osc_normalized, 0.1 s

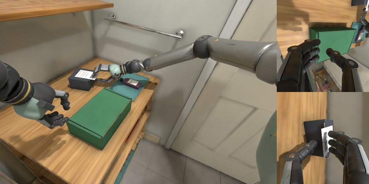R 789 -323 75, 78 53 -34, 33 12 94, 26, tips 0 -23 145, 23 21 146, 0 21 146, -23 21 146. L 640 7 172, 2 -48 -88, 4 -87 48, 14, tips 0 17 145, 23 -15 147, 0 -15 147, -23 -15 147. Base. Camera 327 171 522, 28 -72 -63, -88 -45 13

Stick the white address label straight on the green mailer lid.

[0.000, 0.000, 0.000, 0.000, 0.000, 0.000, 0.71, 0.000, 0.019, 0.000, 0.000, -0.025, 0.000, 0.000, -0.025, 0.000, 0.000, -0.028, -0.001, 0.000, 0.000, 0.000, 0.000, 0.000, 0.000, 0.78, 0.000, 0.000, 0.000, 0.000, 0.000, 0.000, 0.000, 0.000, 0.000, 0.000, 0.000, 0.000, 0.000, 0.000, 0.000]
